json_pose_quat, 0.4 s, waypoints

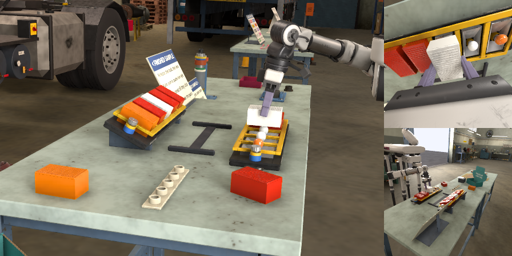R 555 -159 106, 17 1 -99, 2 100 1, 57. Base. Camera 474 1327 427, 19 -95 -25, -98 -20 4
{"arm": {"position": [0.555, -0.159, 0.106], "rotation": [0.084, 0.009, 0.996, 0.005], "gripper": 0.057}, "base": [0.000, 0.000, 0.000]}

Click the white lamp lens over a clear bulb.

{"arm": {"position": [0.555, -0.159, 0.074], "rotation": [0.086, 0.014, 0.996, 0.001], "gripper": 0.047}}
